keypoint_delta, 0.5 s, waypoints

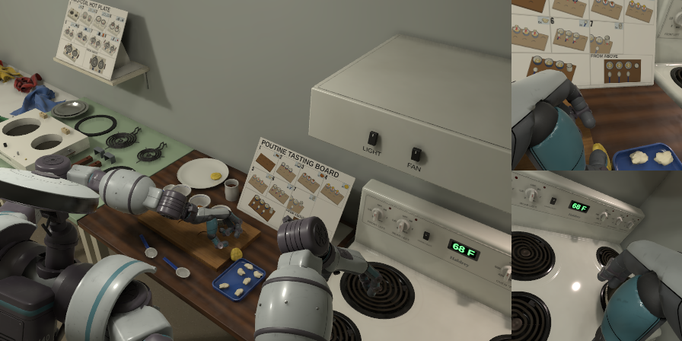R 199 920 784, 0 100 -1, 97 0 25, 119, tips 21 -14 152, 30 130 154, 6 130 155. L -92 1178 1225, 48 78 -40, -63 0 -77, 20, tips 24 -30 135, 26 -86 135, 9 -55 93. Camera 1248, 0 58 81, 100 1 0

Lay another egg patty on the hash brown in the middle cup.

R501501500500499500500500500t500500500 L560477453390551576405551593t500507500i498493500m500500500
